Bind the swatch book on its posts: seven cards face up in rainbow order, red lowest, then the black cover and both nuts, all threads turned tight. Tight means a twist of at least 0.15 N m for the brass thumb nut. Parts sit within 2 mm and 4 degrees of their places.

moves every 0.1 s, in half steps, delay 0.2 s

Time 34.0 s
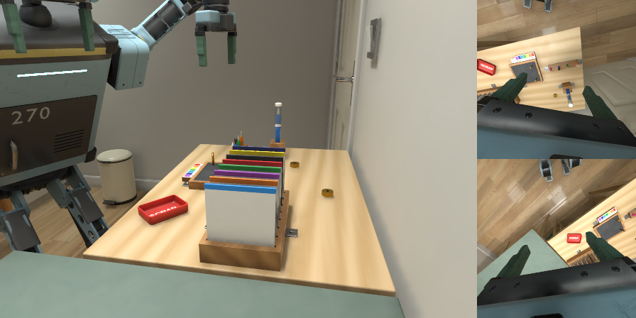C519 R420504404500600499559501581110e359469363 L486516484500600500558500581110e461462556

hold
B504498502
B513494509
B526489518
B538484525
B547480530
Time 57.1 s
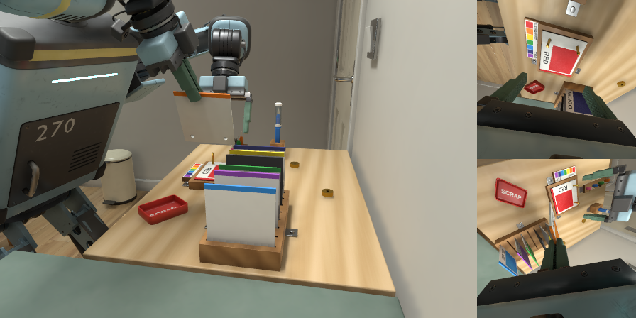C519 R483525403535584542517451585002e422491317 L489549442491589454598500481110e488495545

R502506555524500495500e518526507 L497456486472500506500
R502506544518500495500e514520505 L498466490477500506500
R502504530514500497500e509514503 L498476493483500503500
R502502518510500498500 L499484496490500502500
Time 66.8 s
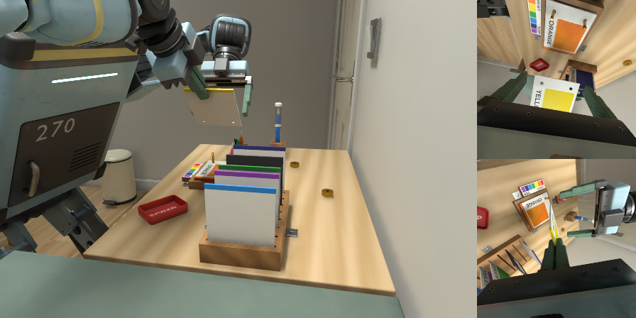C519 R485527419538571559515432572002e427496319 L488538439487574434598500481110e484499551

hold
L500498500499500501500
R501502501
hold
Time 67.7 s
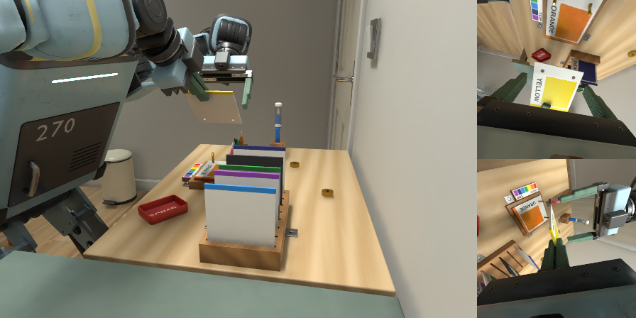C519 R484528420539568562514429569002e426497318 L488536438486571431598500481110e483500552

L500508494
L498516487e508492489
L498520484
L498520484
L497516486
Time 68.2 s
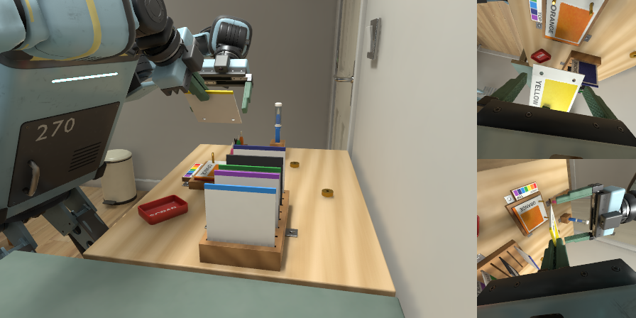C519 R485527420539568562514429569002e426497319 L488539436486571431598500481110e484499550

L497512489
L498506493
hold
hold
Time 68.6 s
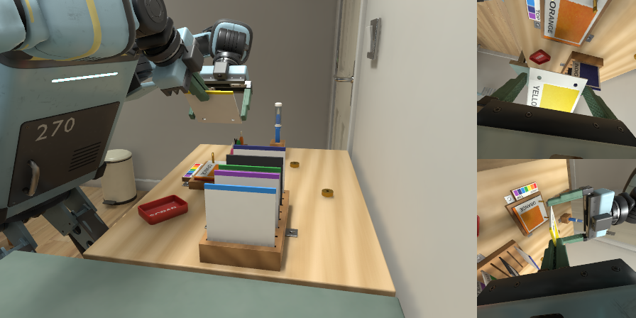C519 R485528420539568562514429569002e426497318 L488542433486571431598500481110e486499548

L501500501500502500487
hold
hold
hold
R500500500500500500515
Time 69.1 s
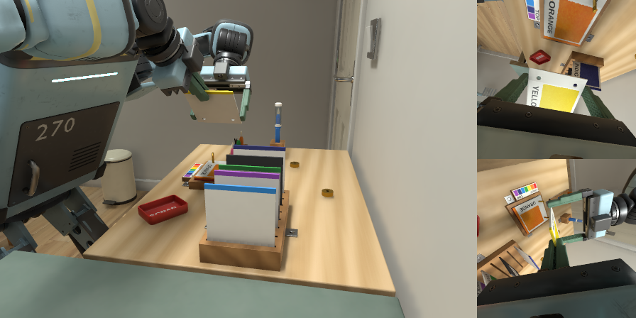C519 R485528420539568562514429569002e426497318 L488542433486571431598500480104e486499548

hold
L500500500500500500490
hold
R499498499 L499502501
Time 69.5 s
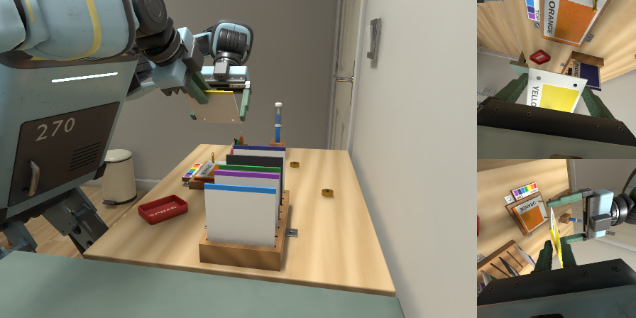C519 R484527420539568562514429569017e426497318 L488542433486571431598500480103e486499548

R497490489 L502510510
R498482476499500501500 L505522521504500499500
R508494457487500502500 L503534523514500497500
R522510443475500503500 L503540517527498495500
R530524437468500508500 L503538514534500494500e521470464
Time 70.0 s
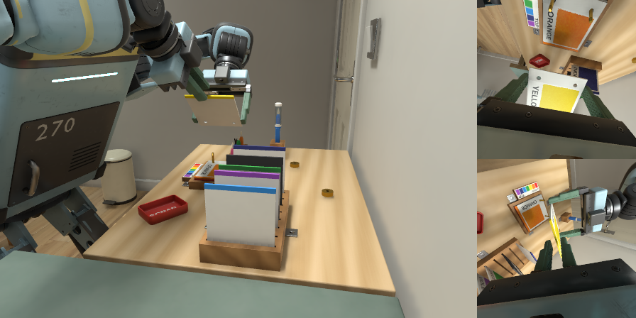C519 R485526413538573557514434574017e424496317 L488548437487576436598500480103e485501550

R533532437465500508500 L503536511535500492500
R532534439463500506500e510478515 L502534510535500492500
R532532439463500506500e510478515 L502534510535500492500
R533532437463500506500e514482520 L503534511535500492500
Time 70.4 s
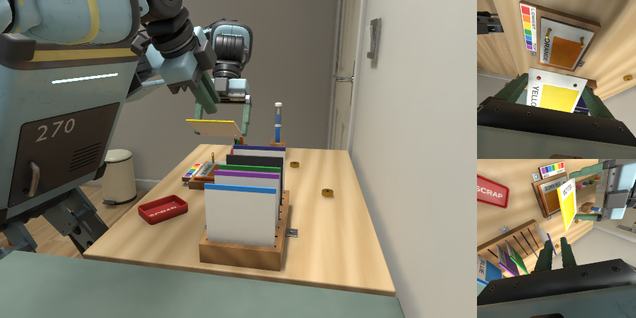C519 R492532401534586539517454587017e425493319 L489555440491589456598500480103e491494540

R533534437465500508500e517484522 L503532511535500492500
R532530439465500508500 L502530510534500494500
R529528442466500506500 L502528510531500494500
R525524452472500503500 L500526508527500495500
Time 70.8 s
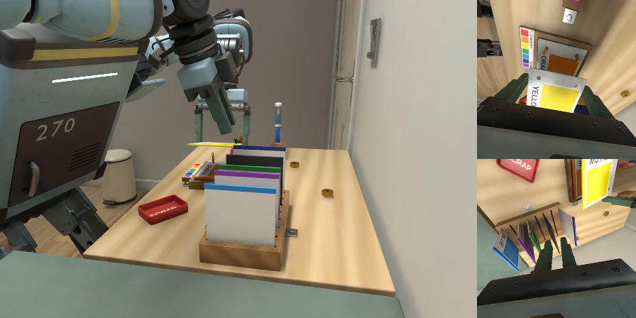C519 R499539385528595511519483597017e429489324 L489563442497599484598500480103e496488527

R521518462477500503500 L502518507521500495500
R515512473483500503500 L500512506515500496500
R508508483490500502500 L499508504510500498500
R504502493494502500500
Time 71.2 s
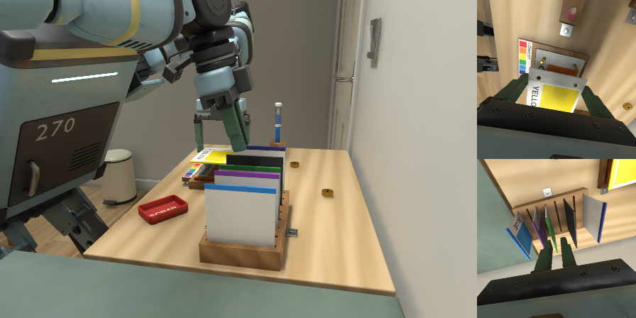C519 R503543378525597497519498598017e432488327 L490566444500600498598500480103e498486518

hold
R500500500500500500500
L500500500
hold
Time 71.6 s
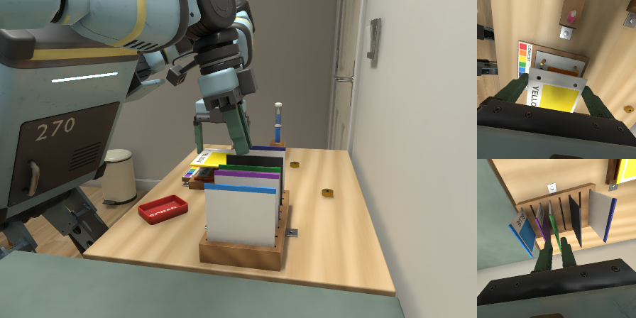C519 R504543377525597495519500598017e432488328 L490567444500600500598500480103e499486516

hold
hold
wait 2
R499516501 L502502510
R499530501 L505504521
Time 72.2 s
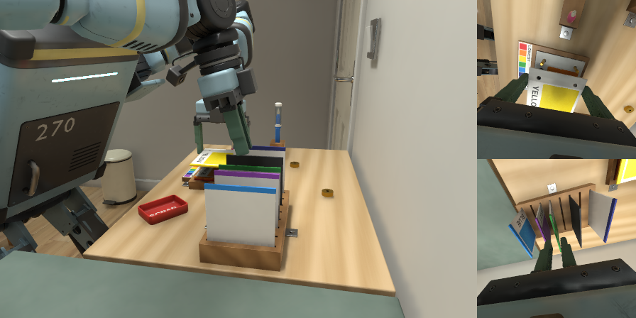C519 R504543377525597495519500598017e432488328 L490567444500600500598500480103e499486517

R500536500 L505504524e498520528
R500536500 L505502521e498520525
R500532500 L503506514501500499500e500516517
R500524500 L502508507e501510504
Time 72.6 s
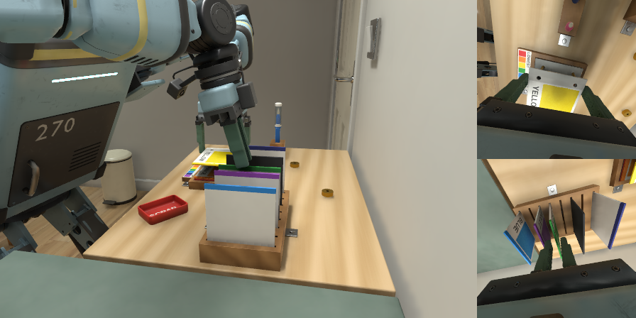C519 R503550377525597495519500598017e433492327 L490567449500600500598500480103e498489522

R500514500 L500510500e503506500
L500514500e503506497
R500500500 L500514500e503504500
L500512500
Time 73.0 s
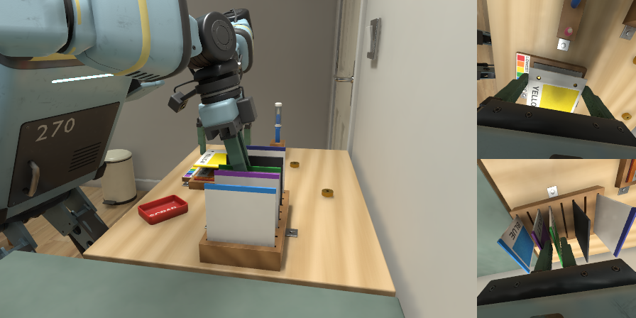C519 R503554377525597495519500598017e434494327 L491570449500600500598500480103e498491522

hold
hold
hold
R500500500500500500483 L500506500
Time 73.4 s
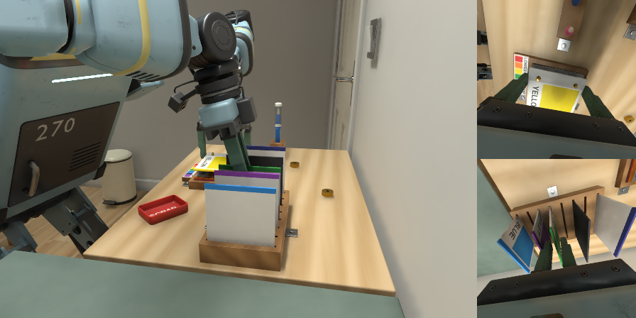C519 R503554377525597495519500598017e434493327 L491571449500600500598500480103e499492522

L500514500
L500516500
R500498500 L500514500
R500486500 L500510500
R500470500 L500506500
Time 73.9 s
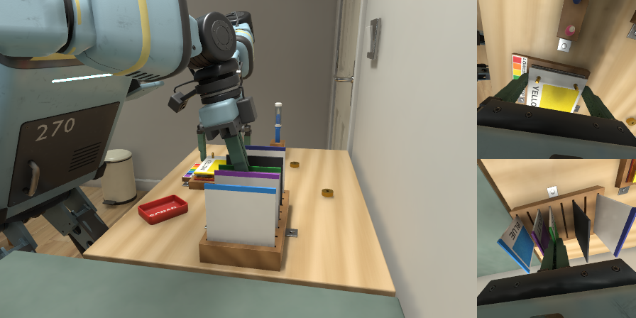C519 R503554377525597495519500598003e434493327 L491574449500600500598500480103e499493522

R497448500
R493430502 L500500500500500500510
R476422505e479456499
R456424508e470454493
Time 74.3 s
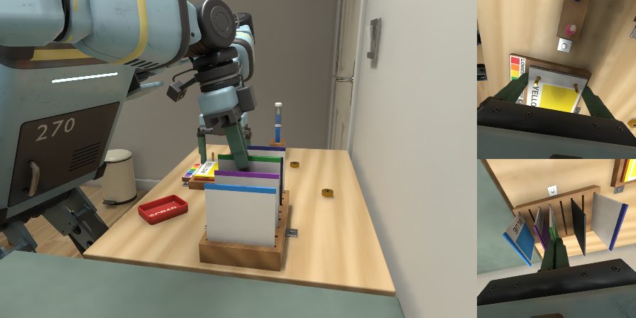C519 R503545377525597495519500598002e432489327 L491575449500600500598500480103e500494521

R442426511e466458489
R438430512e464462488 L500496500
R440436522506500500500e466466489 L500484500
R447448532513500498500 L500468497496500501500
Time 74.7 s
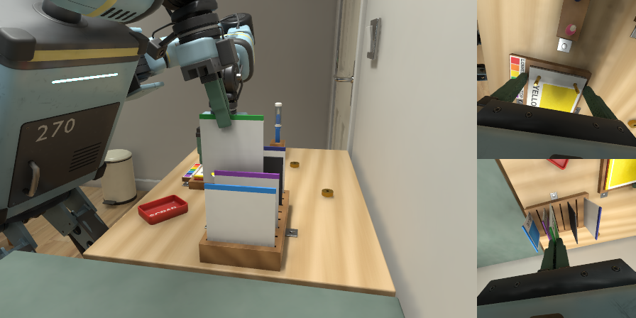C519 R493528379526596495519500598002e425479325 L491575449500600500598500480110e500494522

R468476544523500497500 L498452493484500502500
R491502555530500495500 L496442487476500505500e478492551
R499514561532500495500 L497444483469500506500e474496556
R501516559534500494500 L498448482465500508500
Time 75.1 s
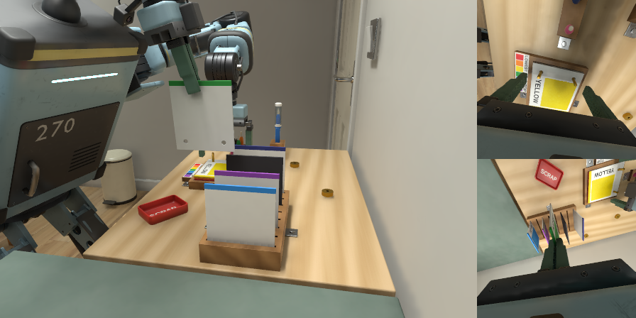C519 R484520389528595510519484597002e421478323 L490565448499599490598499480110e496492528

R501514559535500492500 L497448480465500508500
R501512559534500494500 L494448480465500508500
R501512559534500494500 L495448482465500508500
R502512558532500492500e507530493 L497448483465500508500
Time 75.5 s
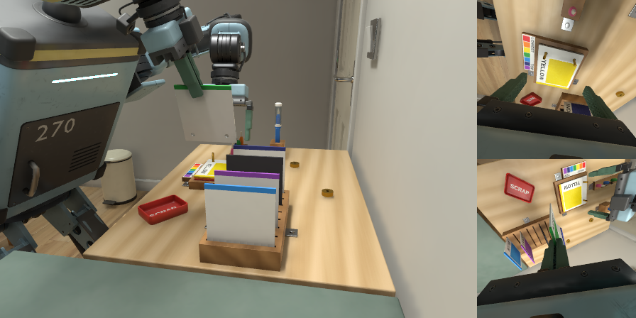C519 R484524402533588534518459589002e423486320 L489553444493593464598500481110e491494540

R501510554531500494500e507526496 L497448483465500508500
R499510550530500495500 L497450483466500506500
R499508541527500495500 L497458486472500506500
R499506533520500497500 L498468490479500505500
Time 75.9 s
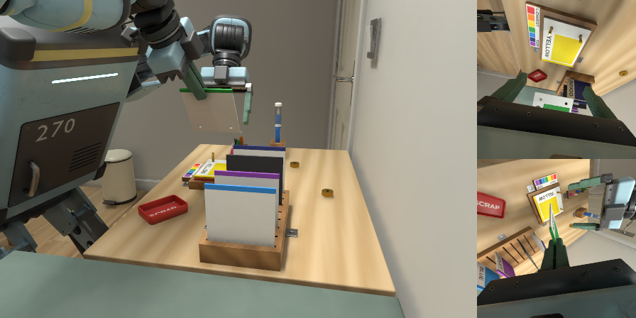C519 R484526413537578551516441579002e425492319 L489543440489582443598500481110e485499549

R500502523514500497500 L498476493483500503500
R502502516508500497500 L499484496489500503500
R502502507504500499500 L500494497
hold
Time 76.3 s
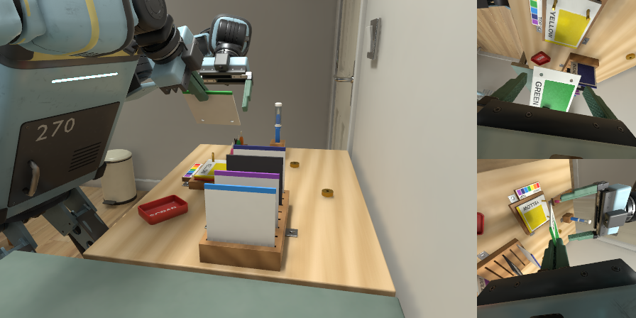C519 R484527420539569561514430570002e426497318 L488537438487572431598500481110e483501552

R499500499
hold
hold
hold
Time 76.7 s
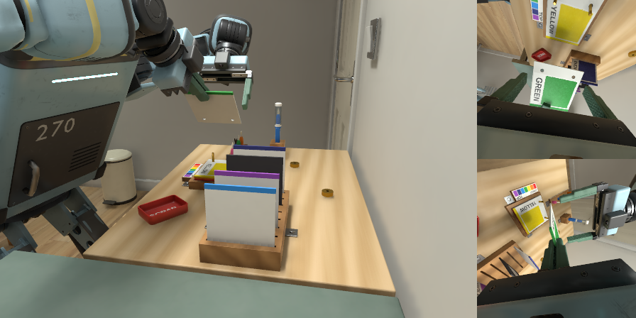C519 R484528420539568562514429569002e426497318 L488536438486571431598500481110e483501552

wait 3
L499506496
L497516489
L498520484501500499500
L497520483
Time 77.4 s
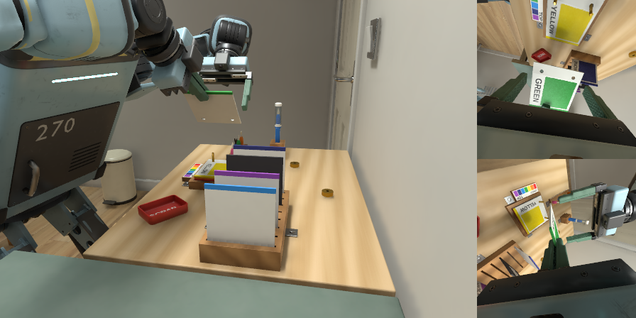C519 R484528420539568562514429569002e426497318 L488538436486571431598500481110e484501551

L497516486e508490489
L498512490e506490491
Le504498493
L499502499
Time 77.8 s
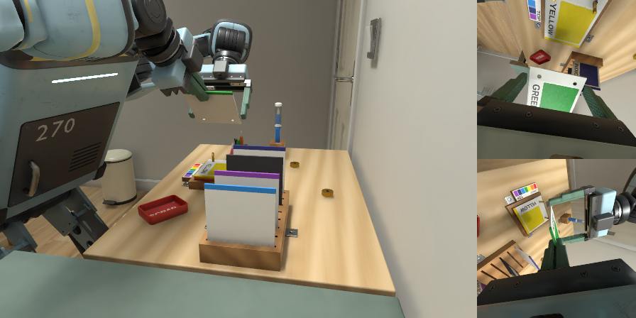C519 R484527420539568562514429569002e426497318 L487541433487571431598500481110e486500548

hold
L500500500500500500487
hold
hold
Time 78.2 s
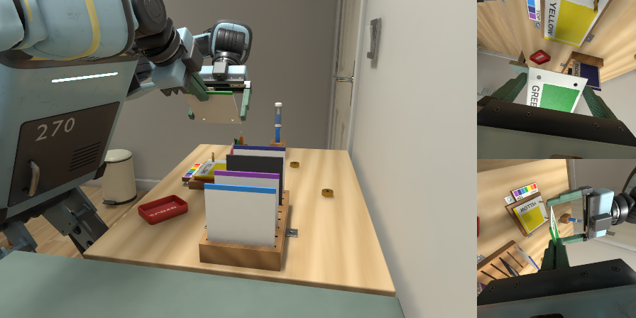C519 R484528420539568562514429569002e426497318 L487542433487571431598500481108e486500548

hold
R500500500500500500515
hold
L500500500501500501490
hold
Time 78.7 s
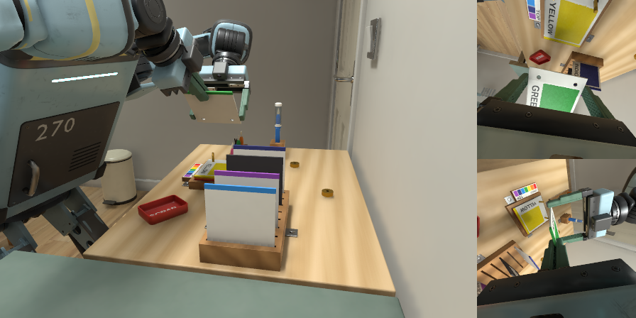C519 R484528420539568562514429569010e426497318 L487542433487571431598500481104e487500548

R501498499 L500502503
R498488490 L503510511
R497482475497500500500 L505522521501500499500
R505494446487500502500 L503532523514502497500
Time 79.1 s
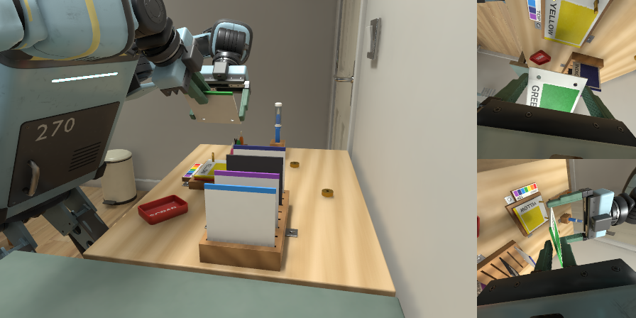C519 R484527420539568562514429569017e426497318 L488542434486572432598500481103e486501549

R517510422476500505500 L502540518527500495500
R524524409468500508500e483484492 L503540511532500492500
R525532405465500508500 L502538510534500494500
R527534406463500506500 L503534511535500492500e526466450
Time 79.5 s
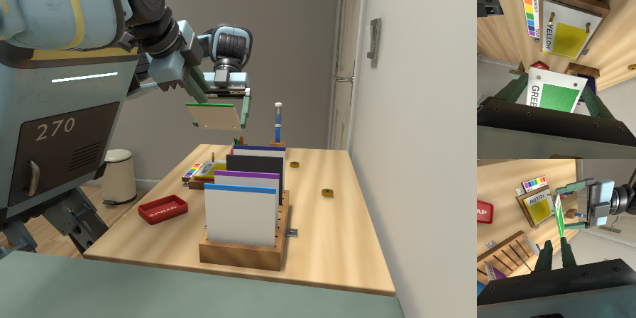C519 R486527407537576553515439578017e421495315 L488550438488581442598500480103e488500546

R528534405463500506500 L503534511535500492500e525462446
R527532403463500506500 L503534511535500492500e525470443
R527532403463500506500 L503534511535500492500e525476440
R527530409463500506500 L502530510534500494500e522474437
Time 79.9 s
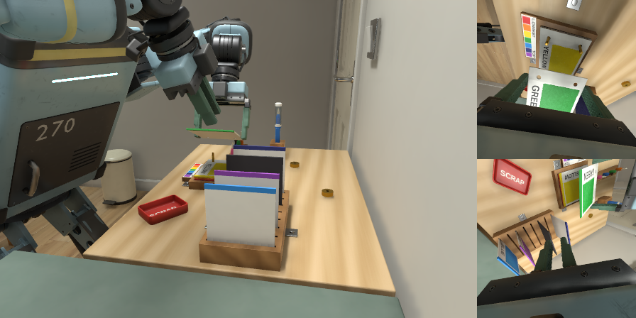C519 R492534385532590530518463591017e420493314 L489557441493594465598500480103e494493535

R526528413466500506500 L502528510531500494500e519480437
R520524425472502506500 L502524507527500495500
R515518442477500503500 L502520507521500495500
R511512460483500503500 L500512506515500496500
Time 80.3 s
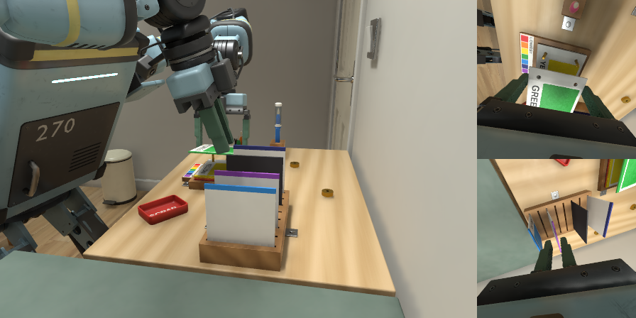C519 R498541363527596504519491598017e421492316 L489565443498600492598500480103e498489522

R508508474490500502500 L500508503510500498500
R504504487494500500500
hold
hold
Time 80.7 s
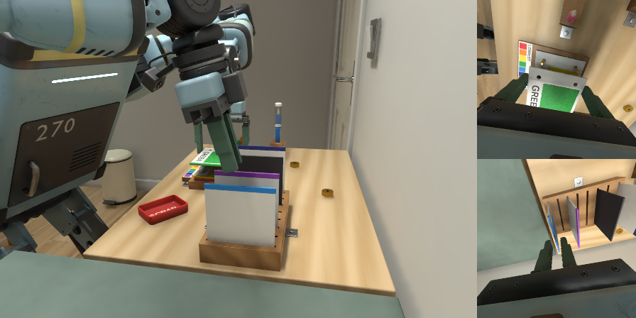C519 R499543357525597496519499598017e421492316 L490567444500600500598500480103e499488517

hold
hold
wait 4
R500516500 L502502510
R500530500 L503502520501502499500
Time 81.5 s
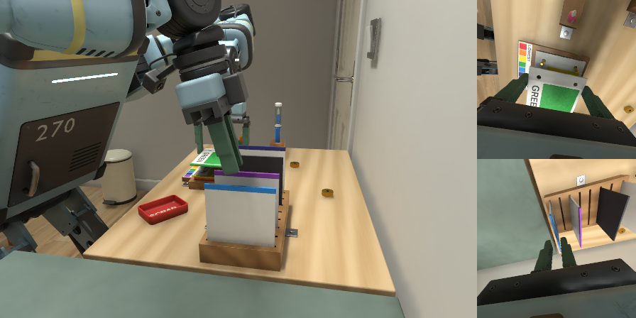C519 R500543357526597495519500598017e421492316 L490567444500600500598500480103e499488517

R500536500 L506502523
R500536500 L506504520
R500532500 L502506513
R499526501e501508499 L500508506
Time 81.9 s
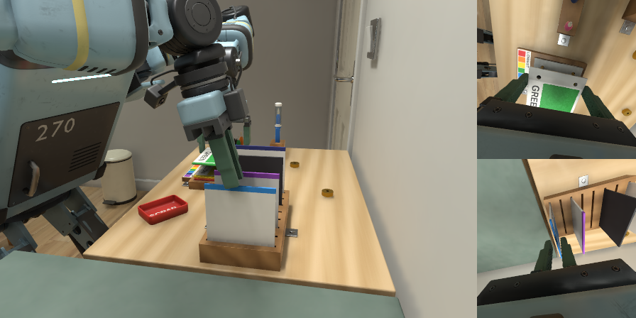C519 R500550357526597495519500598017e422495316 L491567448500600500598500479103e498489522

R500514500 L501510501
L500514500
L500514500
L500512500
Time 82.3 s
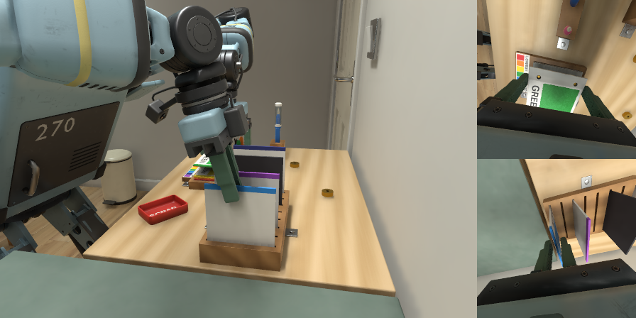C519 R500554357526597495519500598017e422496315 L491570449500600500598500479103e499490522

hold
hold
hold
R500500500500500500483 L500506500
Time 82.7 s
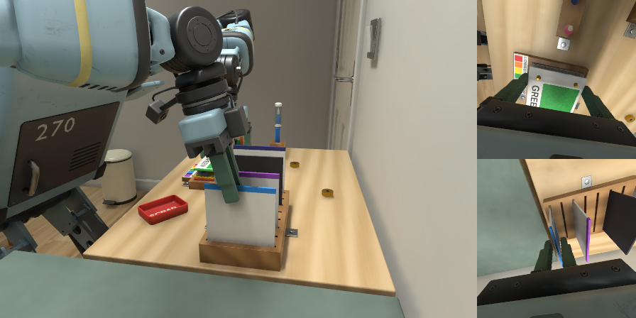C519 R500554357526597495519500598017e422496315 L491571449500600500598500479103e499491522

L500510500
L500512500
R500498500 L500512500
R500486500 L500508500
R500470500 L500504500
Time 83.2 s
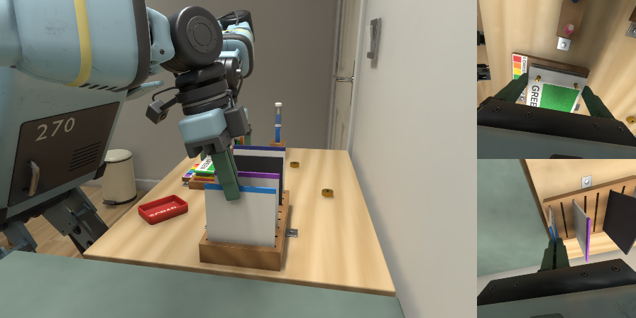C519 R500554357526597495519500598003e422496315 L491573449500600500598500479103e499492521

R499448501
R492432503 L500500500499500499510
R473424505e479460499 Le499496501
R456422508e469456495
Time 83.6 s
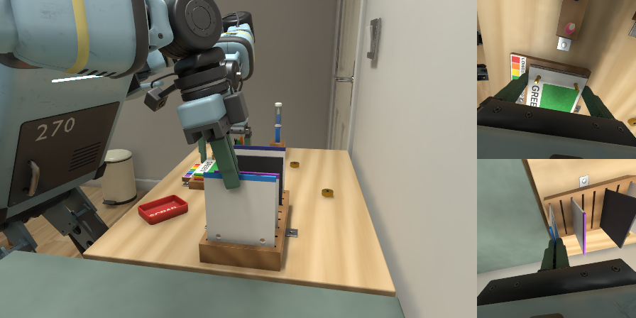C519 R499543357526597495519500598002e421492316 L491574449501600500598499479107e499493521

R442424511
R437430514 L500498500
R441438526506500500500 L500484500
R450450543513500498500 L499468499496500501500
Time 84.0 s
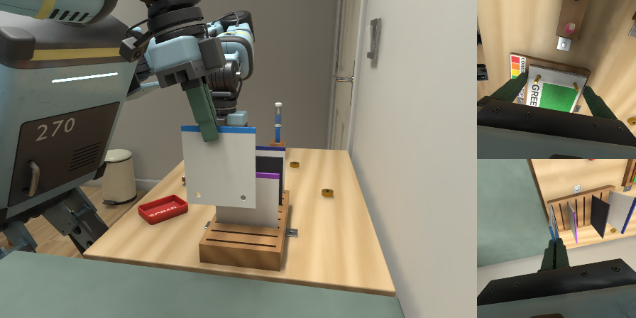C519 R489528359526596495519500598002e413483314 L491574449501600500598499479110e499492521

R471476564521500498500 L498452493486500503500
R494500581530500495500e509506503 L498444487476500505500e478492548
R506514589534500494500e516512504 L498444484469500506500e475500557
R507516590534500494500 L495448482465500508500e474510558
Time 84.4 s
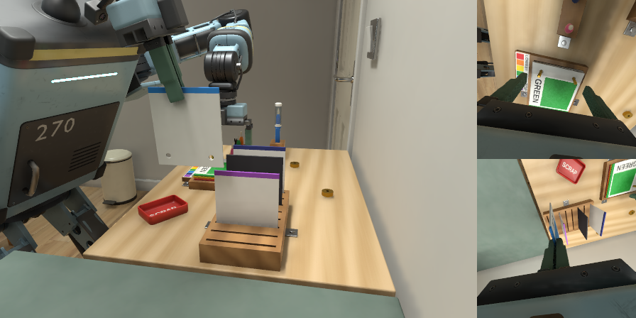C519 R480520371528596507519488597002e411482314 L490566448499600492598499480110e496490528

R507514590534500494500 L495450482465500508500
R506512589534500494500 L495450482465500508500
R507512588534500494500 L495450482463500509500
R507512588535500492500e524526507 L495450482463500509500
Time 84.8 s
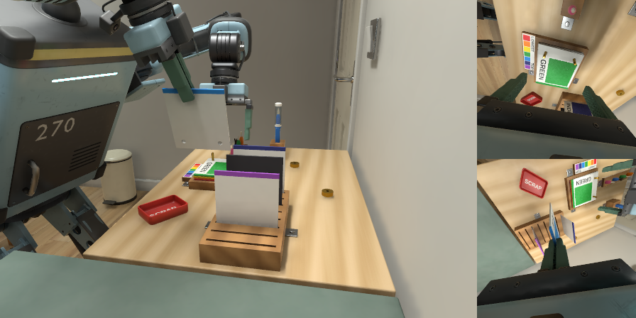C519 R482523391532590530518463591002e417487315 L490554444494594467598499480110e490493540

R505512583534500494500e521522507 L497450483466498506500
R505510575530500495500 L498450484469498506500
R504508562524500495500 L498458487472500506500
R505506549521500495500 L498468490477500506500
